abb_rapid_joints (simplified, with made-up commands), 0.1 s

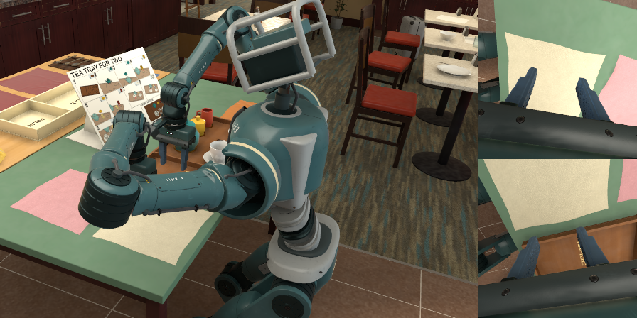R joints 138 4 -118 112 -47 58 172, 316 25 151, 1 0 -100, 100 0 1, 55. L joints 127 64 -112 134 -71 87 -24, 315 231 151, 0 0 -100, 100 0 0, 58. Torso joints 326. Base. Camera -221 1007 810, 28 -82 -49, -93 -37 8
T_ROB_R: MoveAbsJ [138.1,4.1,-118.3,111.9,-46.6,57.9,172.3], v10, fine, tool0;
T_ROB_R: g_MoveTo 54.5;
T_ROB_L: MoveAbsJ [126.6,63.7,-112.4,133.8,-71.2,87.1,-23.6], v10, fine, tool0;
T_ROB_L: g_MoveTo 57.8;
Set_torso [326.4];
Set_base [0.0,0.0,0.0];

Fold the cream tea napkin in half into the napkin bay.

T_ROB_R: MoveAbsJ [137.3,3.2,-119.4,112.4,-47.6,56.2,173.0], v50, fine, tool0;
T_ROB_L: MoveAbsJ [125.1,63.9,-113.2,134.5,-73.1,85.9,-23.1], v60, fine, tool0;
Set_base [0.2,0.2,0.0];
